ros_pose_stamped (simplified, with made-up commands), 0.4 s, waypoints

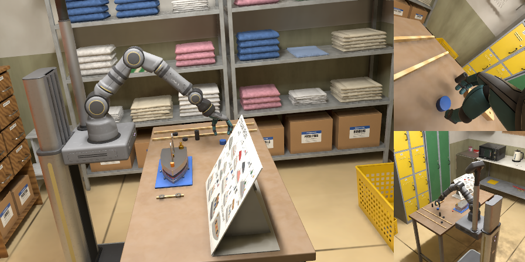R 594 39 57, 0 0 -100, 100 0 0, 45, tips 12 11 104, 20 68 106, 6 69 105. Base. Camera 519 -1642 728, -2 93 -36, 100 -1 -9
pose: {position: {x: 0.5944, y: 0.0389, z: 0.0568}, orientation: {x: -0.706, y: -0.708, z: 0.001, w: 0.001}}
gripper: {position: 0.0452}
thumb: {thumb_x: 0.0122, thumb_y: 0.0107, thumb_z: 0.1043}
index: {index_x: 0.0205, index_y: 0.0683, index_z: 0.1058}
middle: {middle_x: 0.0055, middle_y: 0.0687, middle_z: 0.1055}
base: {forward: 0.0000, left: 0.0000, turn_left: 0.000}

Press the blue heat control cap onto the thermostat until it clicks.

pose: {position: {x: 0.5950, y: 0.0401, z: 0.0172}, orientation: {x: -0.711, y: -0.703, z: -0.001, w: 0.001}}
gripper: {position: 0.0454}
thumb: {thumb_x: 0.0123, thumb_y: 0.0105, thumb_z: 0.1043}
index: {index_x: 0.0205, index_y: 0.0685, index_z: 0.1058}
middle: {middle_x: 0.0055, middle_y: 0.0688, middle_z: 0.1054}
base: {forward: 0.0000, left: 0.0001, turn_left: 0.000}
